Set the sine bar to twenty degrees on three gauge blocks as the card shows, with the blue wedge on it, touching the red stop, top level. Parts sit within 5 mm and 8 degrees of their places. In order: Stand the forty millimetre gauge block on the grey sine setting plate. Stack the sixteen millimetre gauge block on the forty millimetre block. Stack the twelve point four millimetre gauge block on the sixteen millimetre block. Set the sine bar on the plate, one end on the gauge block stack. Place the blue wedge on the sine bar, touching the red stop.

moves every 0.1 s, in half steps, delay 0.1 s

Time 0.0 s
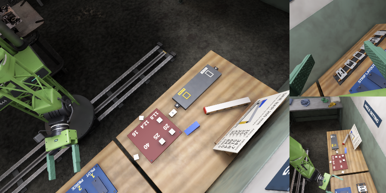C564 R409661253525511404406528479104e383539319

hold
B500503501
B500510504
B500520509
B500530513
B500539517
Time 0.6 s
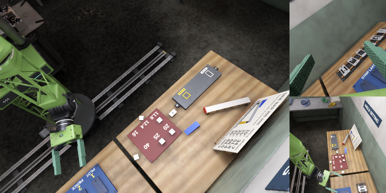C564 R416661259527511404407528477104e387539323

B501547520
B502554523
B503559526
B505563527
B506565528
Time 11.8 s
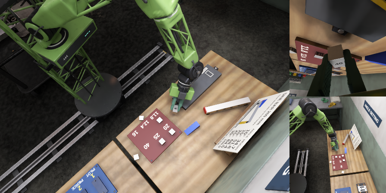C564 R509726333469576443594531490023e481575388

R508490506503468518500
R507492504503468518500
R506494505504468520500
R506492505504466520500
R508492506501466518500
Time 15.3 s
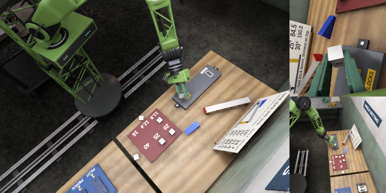C564 R523716346524563426417553518023e480565401

R507498510492470521500
R507498508492470521500
R509498508492468521500
R509498510492468521500
R507498510492470521500
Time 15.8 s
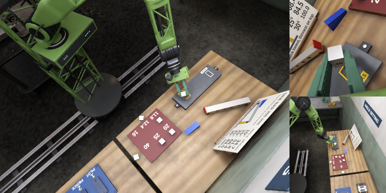C564 R525716348532563429407535489023e479564401

R507498510491470519500
R507500508489470520500
R507500508489470520500
R507500510489468520500
R507500510489468520500
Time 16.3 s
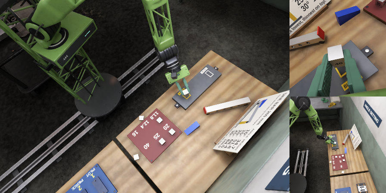C564 R527716351539563433409517463023e478563401

R507502508489472518500
R504500505493482511500
R501500502
hold
hold
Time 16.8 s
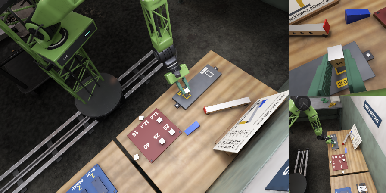C564 R528716352544563436415505448023e478563400

R504502505496488507500
R505504509490476516500
R505506509490474516500
R506508506491478513500
R504508505494486508500
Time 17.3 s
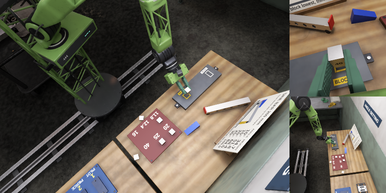C564 R529718354547564439425493434023e478564399

R503508503497492505500
R501504502499496502500
hold
hold
hold
R500510500
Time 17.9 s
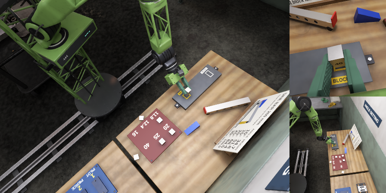C564 R529719354548564440428490431023e479565399

R499520498
R499526498
R500522500
R501516502
R501510502
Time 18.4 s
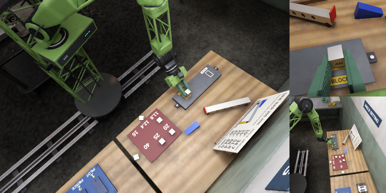C564 R530725354548564440428490431023e482570398

R502504499
R506502500
R506502500499502498500
R502500501500500494500
R502502499500500487500
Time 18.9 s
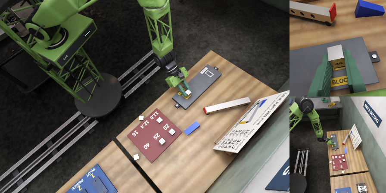C564 R530725354549563440427491432023e482571397

R502502499499500484500
R500504500497500484500
R500504500500500485500
R500502500499500490500
hold
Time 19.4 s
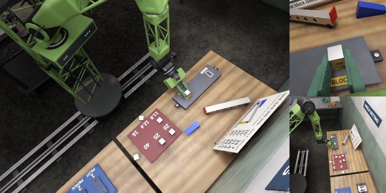C564 R530726354557556439427500432023e484575396

R500502500500500500500
hold
R500500500
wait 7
R500500500500500500515
hold
hold
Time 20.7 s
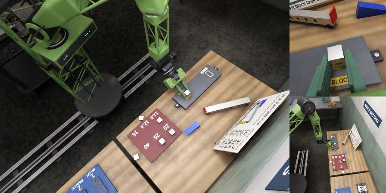C564 R530726354557556439427500432036e484575396

hold
hold
hold
R495488506
R488472510
R476444516
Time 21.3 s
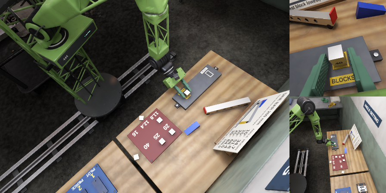C564 R529723355557556439427500432039e483573397

R460428512500504500500
R439432485500508500500
R425452452500512500500
R419472426500514500500
R419482420500516500500
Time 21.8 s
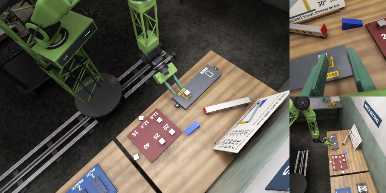C564 R512708348552556435422500438039e471558392

R421490417500516500500
R424496414500516500500
R423500412500514500500
R425504412500514500500
R427508411501516502500
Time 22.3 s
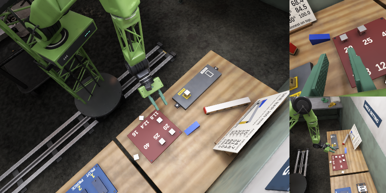C564 R492708325543556429414501449039e461557372

R430508413501516502500
R429512411498516501500
R430516408498514501500
R433520410500514500500
R435524411500514500500
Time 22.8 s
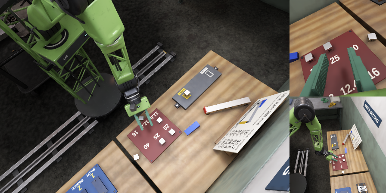C564 R475711303533556424409500460039e452559355

R439530410500514500500
R444536412500514500500
R455540422500512500500
R468542435500508500500
R482534455
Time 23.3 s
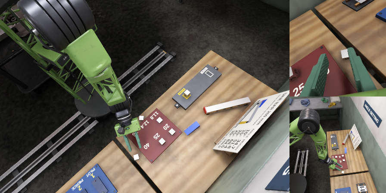C564 R460721279524556421404500471039e441570333

R493526477
R500512492
hold
R500500500
hold
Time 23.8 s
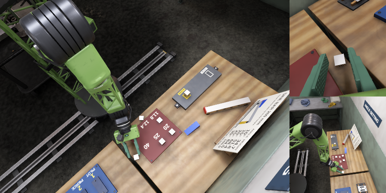C564 R459724275524556421404500472039e441573330

hold
hold
R503510495
R503522491
R506532486500502500500
R507534481
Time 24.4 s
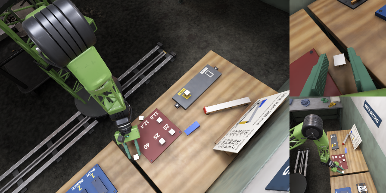C564 R460728274523556421404500472039e442577328

R506530486
R503520491
R501508496
hold
hold
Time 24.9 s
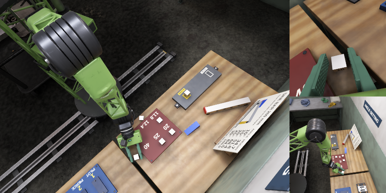C564 R461733271523556420404500472039e443582326

R500500500500500500474
R500500500
hold
hold
hold
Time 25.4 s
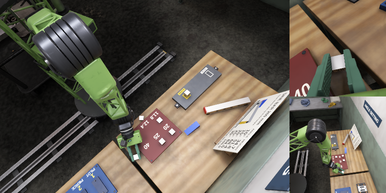C564 R461733271523556420404500472024e443582326

hold
hold
hold
R503486503
R509470510500498500500
R525452528500494500500
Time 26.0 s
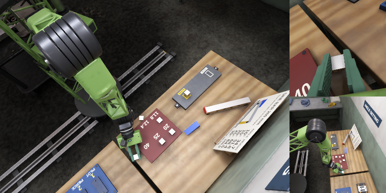C564 R461731272523556421404500472023e443579327

R541442544500492500500
R554442561500490500500
R561448571500488500500
R567456576500488500500
R569462577500488500500
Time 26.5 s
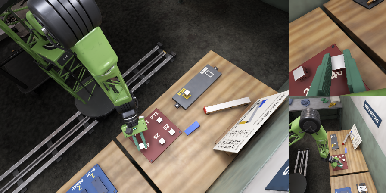C564 R474717286530556423407500464023e449566344

R570466579500486500500
R570470579500486500500
R572472580500486500500
R572474580500486500500
R573478582500486500500
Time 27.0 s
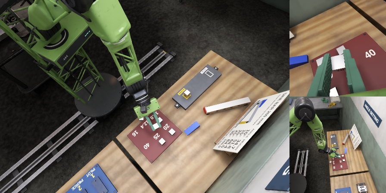C564 R493709308539556427412500453023e457558364

R573482582500486500500
R573486582500486500500
R573488582500486500500
R573492582500486500500
R573498582500486500500
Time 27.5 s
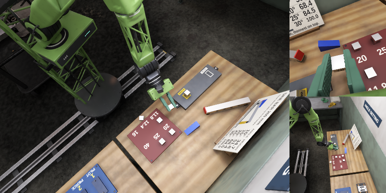C564 R512705330548556432419500442023e466555383

R571506583502486499500
R567514578502488499500
R555524565499490498500
R540532549499492498500
R523532527500494500500
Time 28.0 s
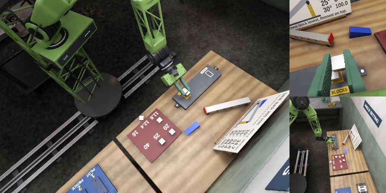C564 R529709350555556438425500434023e475560397

R509522510
R502512501
hold
hold
hold
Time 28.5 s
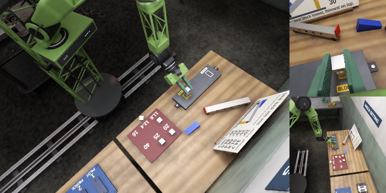C564 R531713352556556439426500432023e477563397

R500506500500498500500
R500514500
R500520500
R500518500
R500514500
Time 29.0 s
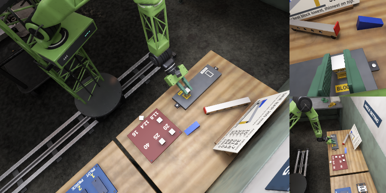C564 R531716352557556440427500432023e479567396

R500508500
R500504500
R500502500
hold
hold
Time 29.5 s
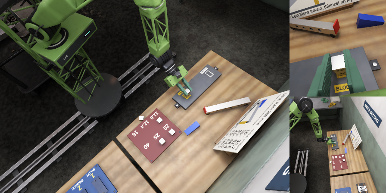C564 R531718352557556440427500432023e480568396

R500500500
hold
R500500500500500500515
hold
hold
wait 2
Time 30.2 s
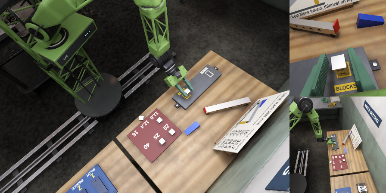C564 R531718352557556440427500432038e480568396

hold
R495488506
R486472510
R464454511500508500500
R439446506500516500492
R415456496500524500500
